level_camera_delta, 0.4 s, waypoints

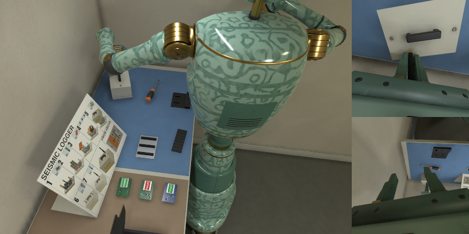R 383 649 1163, -47 85 22, 2 26 -96, 58. L -317 908 1130, 0 100 0, -13 0 -99, 12. Base. Camera 1040, 4 75 66, 100 -5 0

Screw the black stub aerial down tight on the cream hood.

R500500500 L500500499500603500495 B500500500
